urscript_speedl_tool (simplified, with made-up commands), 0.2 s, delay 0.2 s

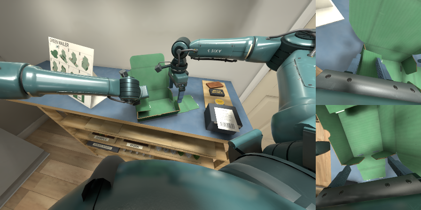R 86 339 416, 0 100 0, -25 0 97, 108. L -101 351 397, -6 74 67, 97 -11 21, 45. Base. Head -22 46. Camera 430, 0 72 70, 100 0 0

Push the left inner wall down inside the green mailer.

right: speedl(in_tool([0.004, 0.001, 0.021, 0.00, 0.00, 0.00]), a=5)
right: rq_move(4)
left: speedl(in_tool([0.000, 0.000, 0.000, 0.00, 0.00, 0.00]), a=5)
left: rq_move(154)
set_base([0.000, 0.000, 0.00])
set_head([0.00, 0.00])
